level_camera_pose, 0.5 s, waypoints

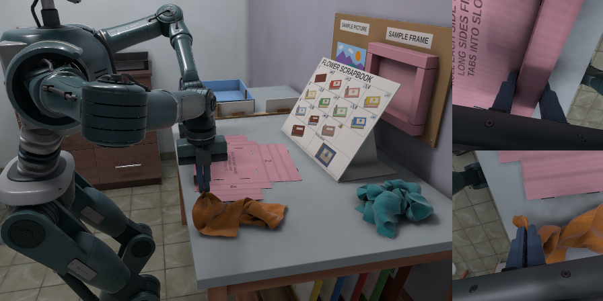R -62 435 765, 1 100 1, 99 -1 16, 3. L -93 490 1061, 5 100 1, -99 5 -13, 31. Base. Camera 503, -1 41 91, 100 2 0
R485609441501600501599499516003 L477622515505600501401505487031 B500500500

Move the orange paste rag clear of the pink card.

R500595429501600501599499516005 L477625515505600501401505485027
